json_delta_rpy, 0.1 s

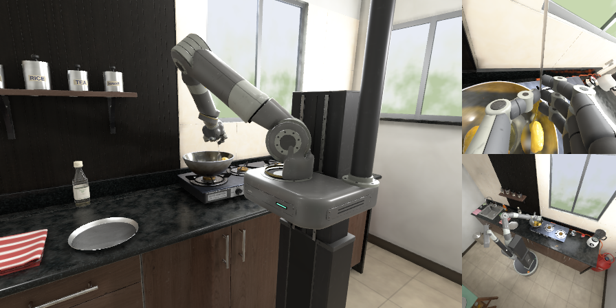R -107 -708 1138, -51 -68 -53, -86 37 36, 0, tips 0 -9 173, 30 11 176, 0 11 176, -30 9 176. Base. Camera 585 495 1346, -54 -81 -21, -83 55 1

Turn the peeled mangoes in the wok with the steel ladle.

{"arm": {"position": {"x": -7.3, "y": 2.5, "z": 5.7}, "rotation": {"roll": -1.0, "pitch": -2.9, "yaw": 0.1}}}
